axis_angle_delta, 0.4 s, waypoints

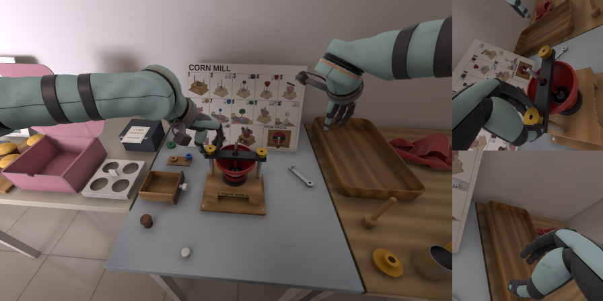R 601 -277 202, 0 0 -100, 54 -84 0, 34, tips 13 16 104, 20 63 105, 5 63 105. L 534 46 174, 0 2 -100, -65 76 1, 21, tips 13 -23 104, 20 -56 105, 4 -56 104. Base. Camera 182 1 500, 73 1 -68, 1 -100 0

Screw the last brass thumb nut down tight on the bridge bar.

right position: 0.0 0.0 0.0; thumb: 0.0 0.1 0.0; index: -0.1 -0.1 0.0; middle: 0.0 0.0 0.0
left position: 0.0 0.0 -0.1; rotation: 0.00 0.01 -1.00 46.7; gripper: 0.6; thumb: 0.0 -1.5 -0.4; index: -0.1 0.9 -0.2; middle: 0.0 0.7 -0.3
base: 0.0 0.0 0.0
